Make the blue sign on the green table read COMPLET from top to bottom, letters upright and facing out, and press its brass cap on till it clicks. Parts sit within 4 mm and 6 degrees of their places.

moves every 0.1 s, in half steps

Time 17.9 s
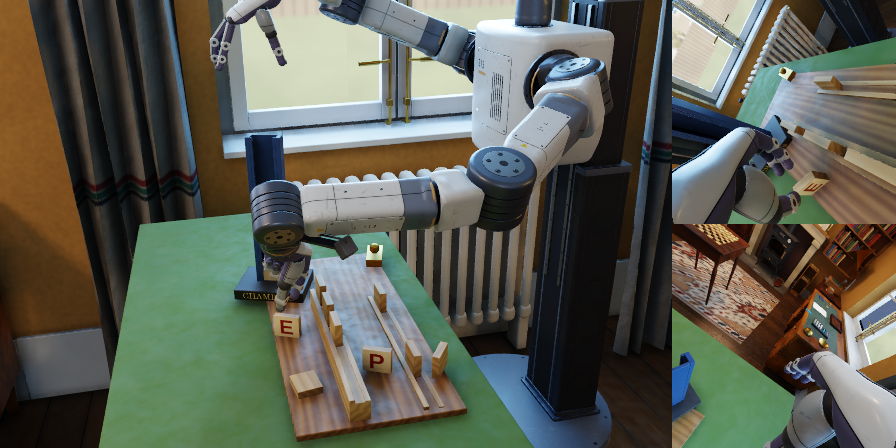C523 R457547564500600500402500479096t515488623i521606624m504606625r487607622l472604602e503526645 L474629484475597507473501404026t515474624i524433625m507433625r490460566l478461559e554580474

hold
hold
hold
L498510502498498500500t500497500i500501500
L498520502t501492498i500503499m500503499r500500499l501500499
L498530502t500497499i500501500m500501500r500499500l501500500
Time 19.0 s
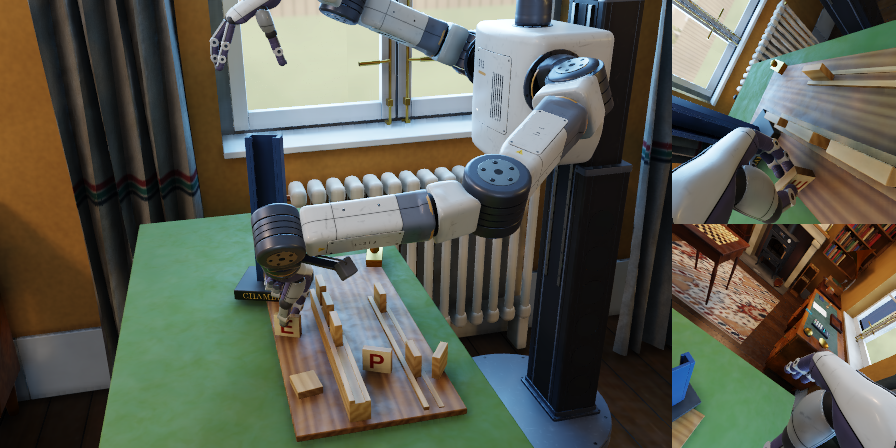C523 R457547564500600500402500479096t515488623i521606624m504606625r487607622l472604602e503526645 L474637485475597506474500403011t516463622i523437624m506437624r490459564l479461558e553584476

Lt499508503i500498502m500498502r500500502l500500502
Lt499505502i500497501m500498501r500500503l500500503
Lt500501500i500499500m501500500r500500499l500499500
Lt501491498i500505499m500505499l501500497
Lt500498501i500504501m500504501r500500501l500500501
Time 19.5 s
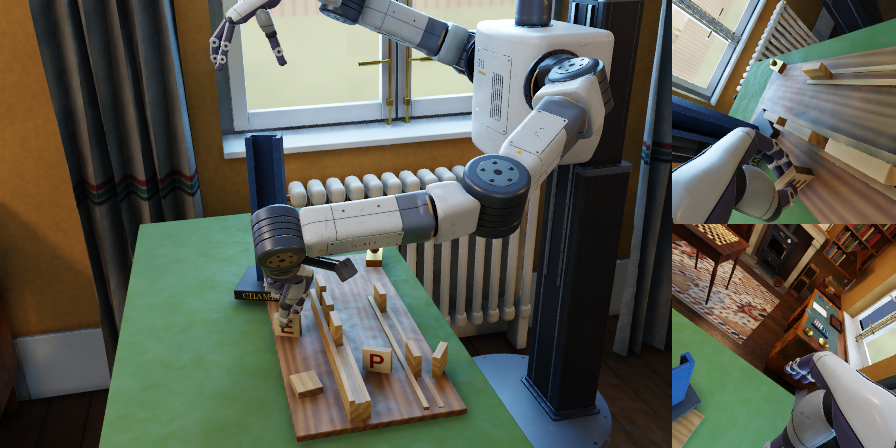C523 R457547564500600500402500479096t515488623i521606624m504606625r487607622l472604602e503526645 L474637485475597506474500403011t516464623i523437625m506438624r490460563l479461557e553584476

L500502500t499503502i500503501m500503501
Lt500499499i500500499m500500499l500500502
Lt501490496i500502498m500502498r500500498l500499498
Lt502484494i499504498m500505497l501500497
L500490500t501488495r500500497l501500497
